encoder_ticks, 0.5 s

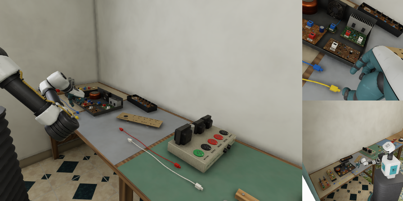R joints -9 39 132 5 -93 84, 389 -386 109, 23 13 -96, 50 -87 0, 18, tips 15 24 124, 15 70 125, 7 43 74, -10 40 66, -22 40 59. Torso joints 322. Base. Camera -662 -563 522, 90 -26 -35, -26 -96 5
1946,2489,3552,2100,994,3005,18,15,24,124,15,70,125,7,43,74,-10,40,66,-22,40,59,322,0,0,2048

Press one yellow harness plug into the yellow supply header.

1952,2485,3544,2101,995,3000,17,15,24,124,15,70,125,6,43,74,-10,40,65,-22,40,59,322,51,-10,2046
